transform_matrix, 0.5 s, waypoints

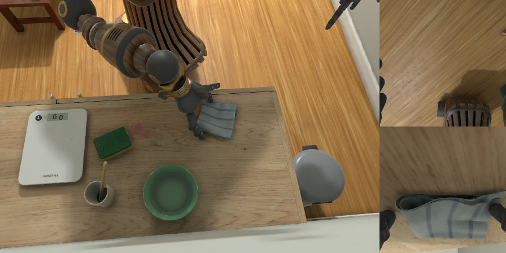R 592 -439 18, 46 21 -86, -45 89 -2, 107, tips 0 -64 145, 23 101 130, 0 60 147, -23 102 129. L 699 237 -9, 0 0 -100, 0 -100 0, 126, tips 0 76 145, 23 -74 147, 0 -74 147, -23 -74 147. Camera 752 -718 713, -23 30 -93, 76 65 2
right matrix: -0.765 -0.452 0.458 0.592 -0.401 0.892 0.210 -0.439 -0.504 -0.023 -0.864 0.018; gripper: 0.107; thumb: 0.000 -0.064 0.145; index: 0.023 0.101 0.130; middle: 0.000 0.060 0.147; ring: -0.023 0.102 0.129
left matrix: 1.000 -0.001 0.000 0.699 -0.001 -1.000 0.000 0.237 0.000 0.000 -1.000 -0.009; gripper: 0.126; thumb: 0.000 0.076 0.145; index: 0.023 -0.074 0.147; middle: 0.000 -0.074 0.147; ring: -0.023 -0.074 0.147

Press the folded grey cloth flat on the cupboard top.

right matrix: -0.765 -0.451 0.459 0.593 -0.404 0.892 0.204 -0.438 -0.501 -0.030 -0.865 0.036; index: 0.023 0.103 0.128
left matrix: 1.000 -0.001 -0.001 0.699 -0.001 -1.000 0.001 0.237 -0.001 -0.001 -1.000 -0.009
